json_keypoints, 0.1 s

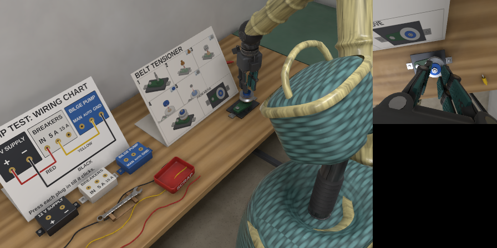R 666 -448 954, 0 0 -100, -31 -95 0, 23. Base. Camera -140 439 1874, 59 -43 -69, -63 -78 -6
{"arm": {"points": [666.1, -448.3, 1074.1, 672.4, -427.7, 954.1, 659.1, -468.7, 954.1]}, "base": [0.0, 0.0, 0.000]}

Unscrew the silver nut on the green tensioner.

{"arm": {"points": [666.2, -448.7, 1065.2, 673.7, -428.5, 945.2, 658.0, -468.7, 945.2]}}
